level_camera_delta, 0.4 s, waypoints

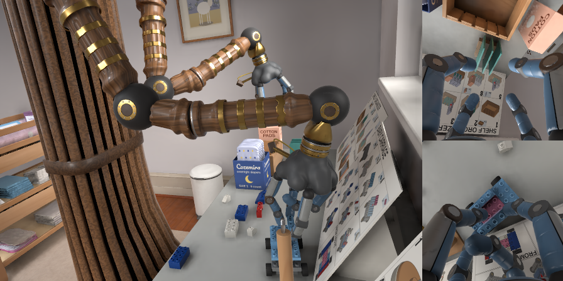R 139 414 641, -27 96 10, 95 28 -13, 0, tips 0 -25 179, 38 0 181, 0 -26 114, -40 0 181. L 244 260 1256, 31 95 2, -66 20 73, 80, tips 0 50 179, 50 0 179, 0 -50 179, -50 0 179. Camera 526, -4 29 96, 99 13 0

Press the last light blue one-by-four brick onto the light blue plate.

R503499499500500500500i485500494m500500500r513500496 L502500500500500500501t500500500i500500500m500500500r500500500
